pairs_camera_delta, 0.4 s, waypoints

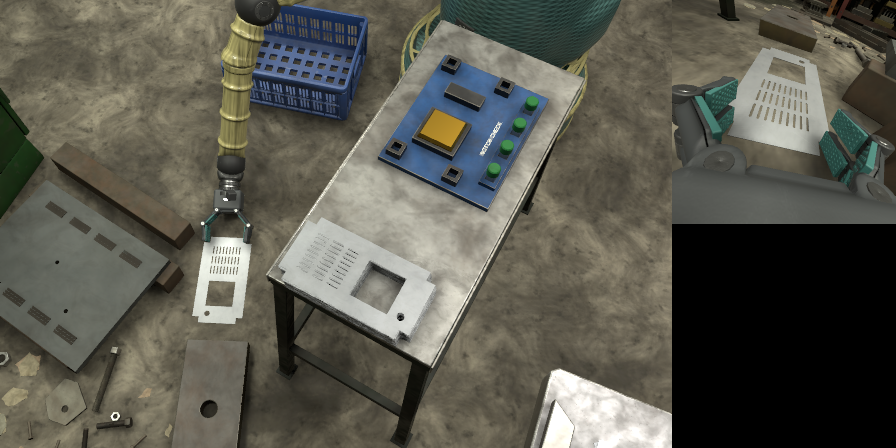R -317 50 1882, -4 99 -11, -100 -4 5, 105. Base. Camera 1721, -2 -45 -89

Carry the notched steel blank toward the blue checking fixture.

position x=-8 y=+37 z=-18 rotation rx=-0.2 ry=-0.7 rz=-0.8 grip=-1 | base forward=+0 left=+0 turn_left=+0.0
